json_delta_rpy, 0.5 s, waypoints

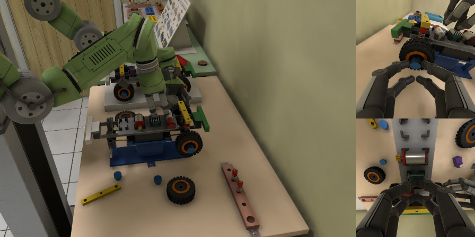R 351 -68 164, 17 0 -99, 0 100 0, 0, tips 19 -3 144, 18 5 144, -18 5 146, -18 -4 146. L 422 49 78, 2 -90 -43, -98 -10 17, 21, tips 19 18 146, 18 -19 146, -18 -9 145, -18 9 145. Base. Camera 281 -809 670, 14 80 -58, 99 -17 0

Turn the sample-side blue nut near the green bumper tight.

{"right": {"position": {"x": -1.9, "y": -1.3, "z": -9.0}, "rotation": {"roll": 0.2, "pitch": -0.4, "yaw": -0.2}, "thumb": {"thumb_x": -0.1, "thumb_y": 27.9, "thumb_z": -19.0}, "index": {"index_x": 0.0, "index_y": -40.7, "index_z": -31.1}, "middle": {"middle_x": 0.0, "middle_y": -41.9, "middle_z": -33.0}, "ring": {"ring_x": 0.0, "ring_y": 41.9, "ring_z": -34.3}}, "left": {"position": {"x": 0.6, "y": -0.6, "z": -0.4}, "rotation": {"roll": 0.2, "pitch": 5.1, "yaw": 1.2}, "grip": 0.00, "thumb": {"thumb_x": -0.5, "thumb_y": -20.9, "thumb_z": -8.4}, "index": {"index_x": 0.0, "index_y": 29.2, "index_z": -12.3}, "middle": {"middle_x": 0.0, "middle_y": 22.7, "middle_z": -12.0}, "ring": {"ring_x": 0.0, "ring_y": -23.1, "ring_z": -11.9}}, "base": {"forward": -0.3, "left": -0.5, "turn_left": 0.0}}
